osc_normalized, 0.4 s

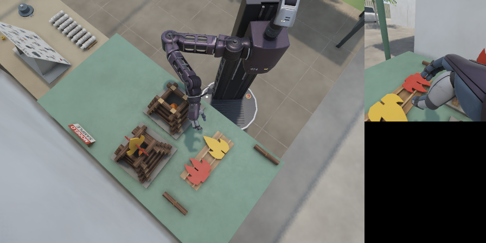R 422 -321 222, 41 47 -78, 87 -47 18, 41, tips 13 13 104, 20 66 106, 5 66 105, -9 34 55, -19 34 49. Base. Camera 742 -425 1225, -31 1 -95, 2 100 0

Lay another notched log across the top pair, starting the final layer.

[0.299, 0.556, -0.224, 0.138, 0.356, 0.001, 0.00, 0.000, 0.000, 0.000, 0.000, 0.000, 0.000, 0.000, 0.000, 0.000, 0.000, 0.000, 0.000, 0.000, 0.000, 0.000, 0.000, 0.000, 0.000]
